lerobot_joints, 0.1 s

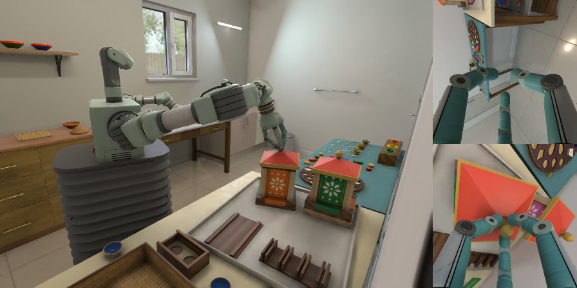R joints 118 47 -109 91 -125 100 -111, 600 -351 246, 36 -19 -92, 46 -82 35, 18, tips 0 -12 147, 11 7 147, -22 12 147. L joints 99 86 -95 103 149 -63 -8, 479 358 220, 44 -70 -57, -66 17 -73, 32, tips 0 19 146, 17 -10 146, -29 -17 146. Torso joints 325. Base. Camera -38 -1010 521, 44 85 -30, 89 -46 1
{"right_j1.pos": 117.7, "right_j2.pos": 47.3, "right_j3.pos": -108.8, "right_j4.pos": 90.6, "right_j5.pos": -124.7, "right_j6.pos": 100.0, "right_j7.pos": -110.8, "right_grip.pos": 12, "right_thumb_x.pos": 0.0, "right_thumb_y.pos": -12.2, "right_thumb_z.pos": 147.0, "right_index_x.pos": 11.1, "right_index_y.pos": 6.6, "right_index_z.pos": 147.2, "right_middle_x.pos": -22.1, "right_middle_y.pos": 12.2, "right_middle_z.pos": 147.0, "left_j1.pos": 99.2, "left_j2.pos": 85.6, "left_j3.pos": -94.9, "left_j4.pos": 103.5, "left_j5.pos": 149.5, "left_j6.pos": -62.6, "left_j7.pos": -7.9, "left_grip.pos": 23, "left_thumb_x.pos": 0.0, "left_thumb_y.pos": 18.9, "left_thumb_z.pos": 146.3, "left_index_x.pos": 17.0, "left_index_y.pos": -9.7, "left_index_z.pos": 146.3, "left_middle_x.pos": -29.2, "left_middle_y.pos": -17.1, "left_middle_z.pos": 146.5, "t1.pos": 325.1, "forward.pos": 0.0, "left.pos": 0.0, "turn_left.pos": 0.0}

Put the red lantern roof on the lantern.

{"right_j1.pos": 116.9, "right_j2.pos": 46.8, "right_j3.pos": -109.1, "right_j4.pos": 88.7, "right_j5.pos": -122.8, "right_j6.pos": 100.0, "right_j7.pos": -113.9, "right_grip.pos": 2, "right_thumb_x.pos": 0.0, "right_thumb_y.pos": -7.1, "right_thumb_z.pos": 144.6, "right_index_x.pos": 3.8, "right_index_y.pos": 5.2, "right_index_z.pos": 144.3, "right_middle_x.pos": -10.3, "right_middle_y.pos": 5.4, "right_middle_z.pos": 142.5, "left_j1.pos": 99.2, "left_j2.pos": 85.6, "left_j3.pos": -94.9, "left_j4.pos": 103.5, "left_j5.pos": 149.5, "left_j6.pos": -62.6, "left_j7.pos": -7.9, "left_grip.pos": 23, "left_thumb_x.pos": 0.0, "left_thumb_y.pos": 18.3, "left_thumb_z.pos": 146.1, "left_index_x.pos": 17.1, "left_index_y.pos": -9.8, "left_index_z.pos": 146.3, "left_middle_x.pos": -29.0, "left_middle_y.pos": -17.8, "left_middle_z.pos": 146.2, "t1.pos": 325.1, "forward.pos": 0.0, "left.pos": 0.0, "turn_left.pos": 0.0}
